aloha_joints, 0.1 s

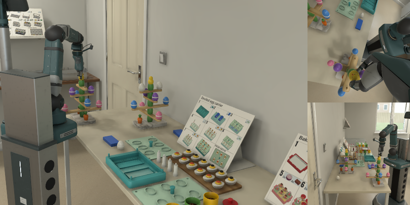R joints -26 8 96 77 169, 491 197 306, 48 35 -80, -65 -48 -60, 20, tips 16 22 125, 15 68 125, 7 45 63. Torso joints 576. Base. Camera -1127 -1308 745, 83 49 -27, 52 -86 3
[-0.447, 0.145, 1.668, 1.337, 2.953, 0.20, 0.016, 0.022, 0.125, 0.015, 0.068, 0.125, 0.007, 0.045, 0.063, 0.576, 0.000, 0.000, 0.000]

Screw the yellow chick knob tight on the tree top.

[-0.446, 0.139, 1.674, 1.328, 2.932, 0.06, 0.016, 0.024, 0.124, 0.015, 0.066, 0.125, 0.007, 0.045, 0.063, 0.576, 0.000, 0.000, 0.000]
